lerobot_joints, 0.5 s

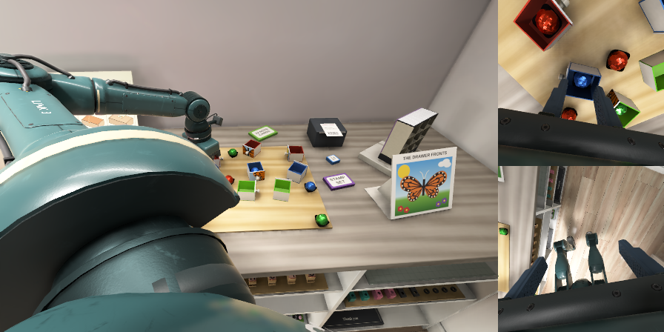R joints 127 31 -97 98 -57 98 -113, 403 -106 351, 0 0 -100, 0 -100 0, 110. L joints 68 112 -89 109 92 -69 10, 237 559 65, 0 0 -100, 22 -97 0, 40. Torso joints 367. Base. Head 57 40. Camera 76 71 504, 42 64 -65, 84 -55 0
{"right_j1.pos": 126.7, "right_j2.pos": 31.0, "right_j3.pos": -96.6, "right_j4.pos": 97.5, "right_j5.pos": -57.2, "right_j6.pos": 98.2, "right_j7.pos": -112.8, "right_grip.pos": 100, "left_j1.pos": 67.8, "left_j2.pos": 112.3, "left_j3.pos": -88.8, "left_j4.pos": 109.3, "left_j5.pos": 91.9, "left_j6.pos": -68.8, "left_j7.pos": 9.6, "left_grip.pos": 36, "t1.pos": 367.1, "forward.pos": 0.0, "left.pos": 0.0, "turn_left.pos": 0.0, "pan.pos": 56.6, "tilt.pos": 40.4}

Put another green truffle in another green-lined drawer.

{"right_j1.pos": 126.6, "right_j2.pos": 31.0, "right_j3.pos": -96.6, "right_j4.pos": 97.5, "right_j5.pos": -57.3, "right_j6.pos": 98.2, "right_j7.pos": -112.8, "right_grip.pos": 100, "left_j1.pos": 67.0, "left_j2.pos": 106.6, "left_j3.pos": -84.3, "left_j4.pos": 115.7, "left_j5.pos": 88.9, "left_j6.pos": -72.3, "left_j7.pos": 33.2, "left_grip.pos": 39, "t1.pos": 367.2, "forward.pos": 0.0, "left.pos": -0.1, "turn_left.pos": 0.0, "pan.pos": 56.6, "tilt.pos": 40.4}
